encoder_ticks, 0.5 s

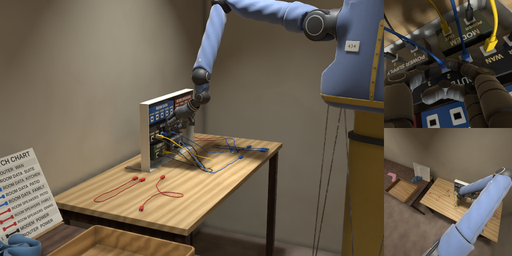R joints 2 104 -56 116 -32 -54 113, 378 -900 1002, 21 -70 -69, 94 -4 33, 0, tips 0 -23 167, 15 3 172, -15 -25 119. Torso joints 915. Base. Camera 1989 821 1573, -70 -68 -23, -69 72 0
2066,3235,1410,3365,1687,1436,3336,0,0,-23,167,15,3,172,-15,-25,119,915,0,0,2048

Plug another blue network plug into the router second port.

2068,3232,1413,3362,1674,1437,3345,0,0,-22,167,15,19,180,-15,-25,119,915,0,0,2048
